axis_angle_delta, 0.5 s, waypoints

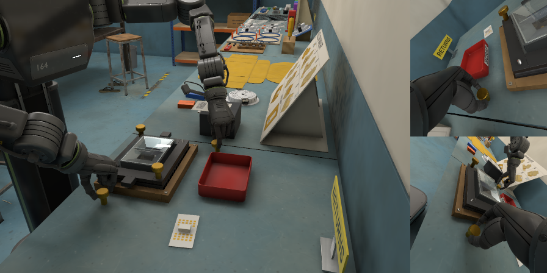R 455 -214 34, 0 0 -100, 26 97 0, 14, tips 14 20 105, 13 57 106, 5 37 53, -9 36 47, -18 36 43. L 571 105 34, 0 0 -100, -71 70 0, 15, tips 12 -21 104, 12 -58 105, 5 -38 52, -8 -36 47, -19 -35 43. Base. Camera 929 -600 473, -43 77 -47, 87 49 -1

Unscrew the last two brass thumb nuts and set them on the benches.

right position: 0.1 0.1 5.0; rotation: 0.00 0.01 -1.00 22.1; gripper: 2.1; thumb: -0.1 -0.5 0.0; index: 0.0 0.5 0.0; middle: 0.0 -0.1 0.7; ring: 0.0 -0.2 0.6; little: 0.0 -0.1 0.5
left position: -1.5 -0.7 6.2; rotation: 0.01 0.00 -1.00 15.4; gripper: 2.0; thumb: 0.0 0.4 0.0; index: 0.0 -0.5 0.0; middle: 0.0 0.1 0.5; ring: 0.0 0.2 0.5; little: 0.1 0.2 0.5
base: 0.0 0.0 0.0
